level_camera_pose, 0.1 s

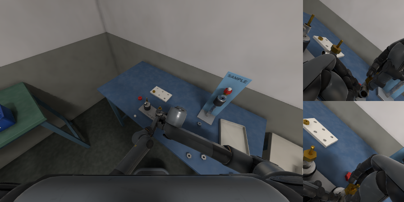R 150 573 311, 0 100 0, 56 0 83, 22, tips 16 28 124, 25 67 125, 6 66 124, -14 43 56. L 115 610 302, 96 26 9, 9 0 -100, 0, tips 23 -44 81, 24 -48 124, 6 -44 75, -13 -40 67. Base. Head 0 52. Camera 695, 0 79 62, 100 0 0
R538643328500600500556500583022t500500500i500500500m500500500r500500500 L529652325596526509509500400000t500500500i500500500m500500500r500500500 B500500500 E500500

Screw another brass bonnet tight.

R538643327500600500514500599033t500494500i500505500m500506500r500499503 Lt500500499i500498500
